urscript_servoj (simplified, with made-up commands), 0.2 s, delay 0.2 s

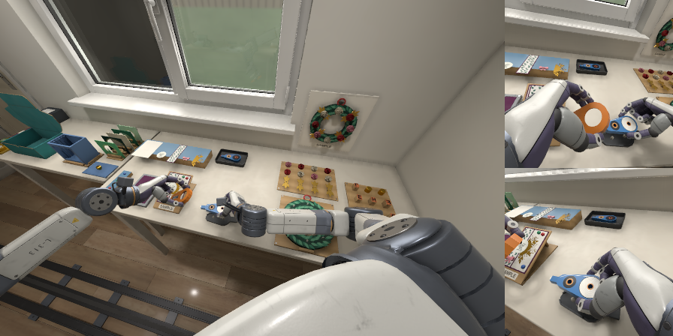R joints 18 40 -57 125 -9 -71 120, 479 -93 817, 38 55 -75, 81 -58 -1, 26, tips 15 18 124, 14 73 125, 7 45 63, -10 43 56, -22 42 51. L joints 60 42 -75 97 -86 36 -154, 537 15 902, -33 -63 -71, -89 47 0, 52, tips 16 -12 124, 24 -79 125, 7 -79 125, -10 -43 56, -22 -42 50. Torso joints 679. Base. Head -28 46. Camera 121 -38 1392, 61 -33 -72, -47 -88 0
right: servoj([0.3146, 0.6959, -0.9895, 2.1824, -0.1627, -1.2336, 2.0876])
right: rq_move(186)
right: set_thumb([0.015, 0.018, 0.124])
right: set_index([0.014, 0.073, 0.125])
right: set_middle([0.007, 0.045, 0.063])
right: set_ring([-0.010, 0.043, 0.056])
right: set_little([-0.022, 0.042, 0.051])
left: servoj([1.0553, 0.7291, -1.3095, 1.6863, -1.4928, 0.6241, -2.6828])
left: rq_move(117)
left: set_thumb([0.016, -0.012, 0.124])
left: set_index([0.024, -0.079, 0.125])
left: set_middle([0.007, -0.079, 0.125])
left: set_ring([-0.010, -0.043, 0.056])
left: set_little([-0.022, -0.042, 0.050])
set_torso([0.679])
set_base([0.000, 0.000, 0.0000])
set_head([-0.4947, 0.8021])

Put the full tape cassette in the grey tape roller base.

right: servoj([0.2530, 0.6829, -1.0054, 2.1566, -0.2482, -1.1841, 2.1313])
right: rq_move(228)
right: set_thumb([0.016, 0.038, 0.120])
right: set_index([0.017, 0.053, 0.120])
right: set_ring([-0.011, 0.042, 0.056])
right: set_little([-0.021, 0.041, 0.052])
left: servoj([1.0552, 0.7288, -1.3092, 1.6853, -1.4919, 0.6245, -2.6839])
left: rq_move(159)
left: set_thumb([0.016, -0.029, 0.122])
left: set_index([0.022, -0.071, 0.125])
left: set_middle([0.007, -0.071, 0.123])
left: set_little([-0.022, -0.042, 0.051])
set_base([0.000, 0.000, -0.0003])
